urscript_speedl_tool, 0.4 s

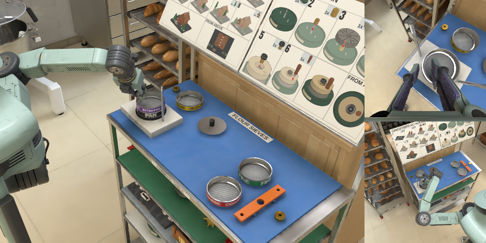R -156 839 1204, 12 84 53, 96 3 -27, 28. Camera 962, 0 63 78, 100 0 0

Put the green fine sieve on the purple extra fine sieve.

speedl(in_tool([-0.102, 0.155, -0.108, -0.35, 0.04, 0.50]), a=5)
rq_move(195)
